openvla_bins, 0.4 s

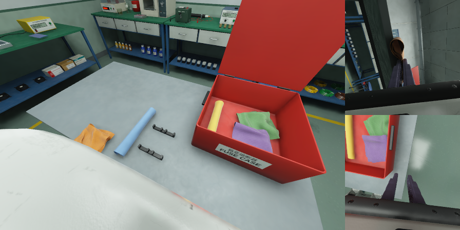R 529 68 231, -12 60 79, 90 41 -17, 28. L -401 169 504, 39 -90 20, -19 -29 -94, 5. Base. Head 25 50. Camera 1297, 0 -64 -77

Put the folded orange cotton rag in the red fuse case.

128 128 128 128 128 128 56 128 109 107 109 121 134 8 128 128 128 128 128
